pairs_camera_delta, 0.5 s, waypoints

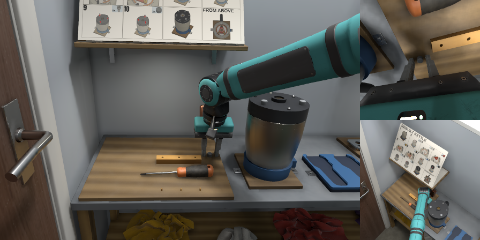R 96 102 821, -3 83 56, -100 -1 -4, 30. Base. Camera 451, 3 -91 -41

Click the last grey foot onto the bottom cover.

position x=+0 y=+2 z=+1 grip=-22
